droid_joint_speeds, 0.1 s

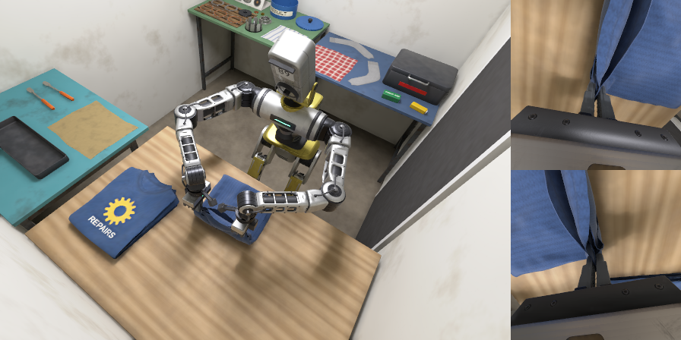R joints 93 24 -91 73 91 -89 -43, 541 -118 874, 4 0 -100, 100 4 4, 5. L joints 89 19 -85 73 86 -93 -34, 533 84 876, 4 1 -100, -100 -4 -4, 7. Torso joints 313. Base. Camera 915 274 1841, -55 -25 -80, -51 86 8

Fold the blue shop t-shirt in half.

[-0.17, -0.10, -0.01, -0.33, -0.01, 0.08, -0.22, 0.98, -0.08, -0.17, -0.07, -0.39, 0.01, 0.02, -0.21, 0.93, -0.006, 0.000, 0.000, 0.00]
